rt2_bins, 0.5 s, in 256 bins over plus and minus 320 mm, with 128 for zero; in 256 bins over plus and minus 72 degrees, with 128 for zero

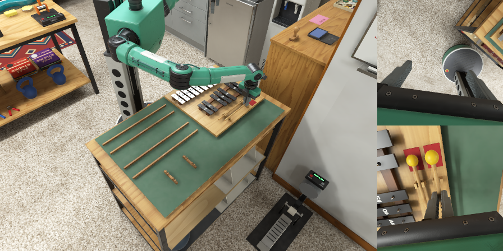R 754 -165 76, -1 -1 -100, 89 -45 0, 6. L 402 398 310, 0 0 -100, 0 -100 0, 110. Base. Camera 788 -1220 1054, -22 62 -76, 94 33 0

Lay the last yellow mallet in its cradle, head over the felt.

0 128 128 124 128 128 128 254 128 128 128 128 128 128 0 128 128 128
